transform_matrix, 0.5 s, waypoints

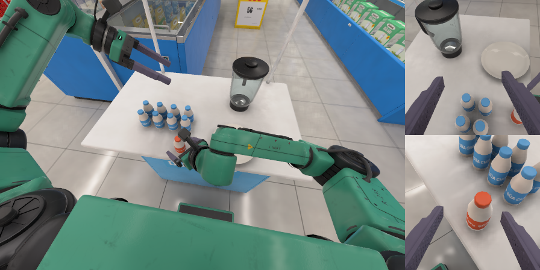R 336 129 95, 48 59 -64, 78 -63 0, 80. L 485 182 287, 24 -76 -60, -96 -29 -1, 80. Camera 122 11 525, 54 9 -84, 16 -99 0
right matrix: 0.403 0.778 0.483 0.336 0.502 -0.629 0.594 0.129 0.766 0.003 -0.643 0.095; gripper: 0.080
left matrix: 0.168 -0.956 0.239 0.485 -0.578 -0.292 -0.762 0.182 0.799 -0.010 -0.602 0.287; gripper: 0.080

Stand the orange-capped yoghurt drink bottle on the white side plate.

right matrix: 0.406 0.781 0.475 0.374 0.506 -0.624 0.595 0.158 0.761 -0.001 -0.649 0.039; gripper: 0.072
left matrix: 0.167 -0.956 0.239 0.485 -0.579 -0.292 -0.762 0.184 0.798 -0.011 -0.602 0.286
